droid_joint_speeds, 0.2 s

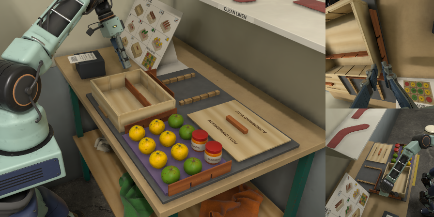R joints -36 64 38 56 -55 85 -110, 491 422 104, 21 -35 -91, -1 93 -36, 15. Torso joints 372. Base. Camera 3 -767 700, 41 74 -54, 87 -49 0

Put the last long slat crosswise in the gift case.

[-0.02, 0.05, -0.02, -0.01, -0.01, -0.03, 0.02, 0.89, 0.000, 0.000, 0.000, 0.00]
